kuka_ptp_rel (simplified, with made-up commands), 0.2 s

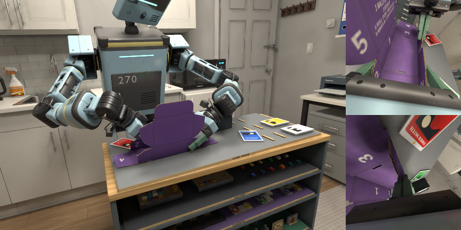R joints 69 28 -53 90 92 -79 140, 477 -47 58, -20 67 -72, -97 -3 24, 3. L joints 77 37 -73 83 119 -52 115, 518 67 38, -4 -85 -53, -99 -3 11, 110. Torso joints 457. Base. Camera 1167 -229 343, -89 35 -28, 38 92 -5

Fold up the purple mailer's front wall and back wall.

R: PTP_REL {A1 -1.57, A2 2.16, A3 0.00, A4 5.68, A5 -4.17, A6 3.60, A7 -0.20}
R: GRIP(29.6)
L: PTP_REL {A1 -1.04, A2 0.87, A3 -0.55, A4 2.41, A5 -3.72, A6 3.98, A7 -1.43}
L: GRIP(103.0)
